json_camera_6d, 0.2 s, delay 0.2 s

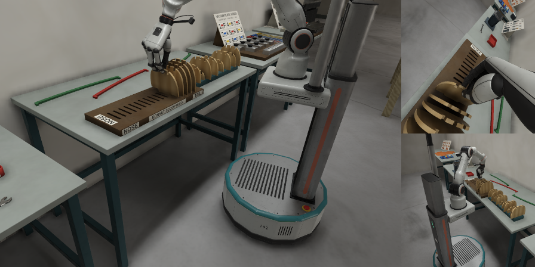R -181 -310 1292, 0 71 71, -58 58 -57, 2, tips 22 55 177, 34 79 178, 9 80 177, -15 61 80, -31 60 72. Base. Camera 1381, 6 -86 -51
{"arm": {"position": [-0.181, -0.310, 1.292], "rotation": [0.813, 0.412, -0.412, -0.582, 0.576, -0.574], "gripper": 0.002, "thumb": [0.022, 0.055, 0.177], "index": [0.034, 0.079, 0.178], "middle": [0.009, 0.080, 0.177], "ring": [-0.015, 0.061, 0.080], "little": [-0.031, 0.060, 0.072]}, "base": [0.000, 0.000, 0.000]}

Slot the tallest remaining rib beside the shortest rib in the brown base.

{"arm": {"position": [-0.175, -0.314, 1.299], "rotation": [0.812, 0.396, -0.428, -0.583, 0.523, -0.622], "gripper": 0.000, "thumb": [0.022, 0.069, 0.172], "index": [0.032, 0.072, 0.175], "middle": [0.009, 0.073, 0.174], "ring": [-0.015, 0.061, 0.080], "little": [-0.030, 0.059, 0.072]}, "base": [0.000, 0.000, 0.000]}
